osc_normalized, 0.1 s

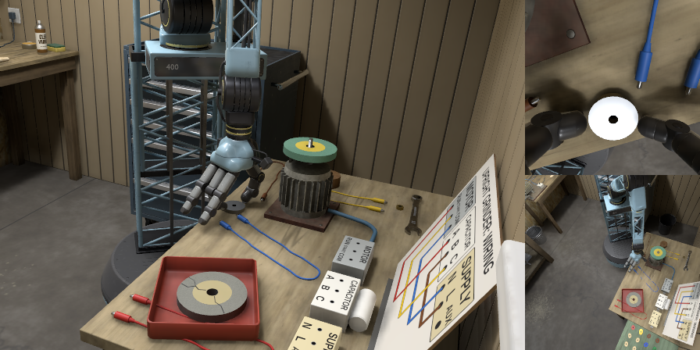R 590 41 14, 0 -1 -100, 49 -87 1, 51, tips 0 -38 161, 30 122 159, 0 36 162, -30 125 157. Base. Camera 1642 -234 575, -87 28 -40, 28 96 7

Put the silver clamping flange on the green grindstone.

[0.003, -0.002, -0.006, 0.000, 0.000, 0.000, 0.33, 0.000, 0.000, 0.000, 0.000, 0.000, 0.000, 0.000, 0.000, 0.000, 0.000, 0.000, 0.000, 0.000, 0.000, 0.000]
